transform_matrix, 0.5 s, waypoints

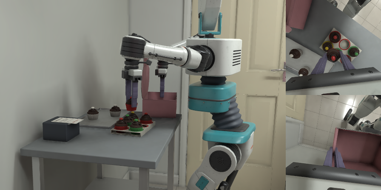R 423 -241 79, 1 0 -100, -36 93 0, 9. L 362 244 115, 1 -1 -100, -82 58 -1, 53. Base. Camera -401 1574 418, 46 -87 -17, -88 -47 1
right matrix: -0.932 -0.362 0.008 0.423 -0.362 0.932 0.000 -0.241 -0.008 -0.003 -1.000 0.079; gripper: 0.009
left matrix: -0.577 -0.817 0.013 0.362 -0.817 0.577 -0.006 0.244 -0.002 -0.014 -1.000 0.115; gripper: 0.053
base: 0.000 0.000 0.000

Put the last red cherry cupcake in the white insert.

right matrix: -0.932 -0.362 0.009 0.423 -0.362 0.932 -0.002 -0.241 -0.008 -0.005 -1.000 0.080; gripper: 0.006
left matrix: -0.586 -0.810 0.001 0.296 -0.810 0.586 -0.003 0.266 0.002 -0.002 -1.000 0.111; gripper: 0.052
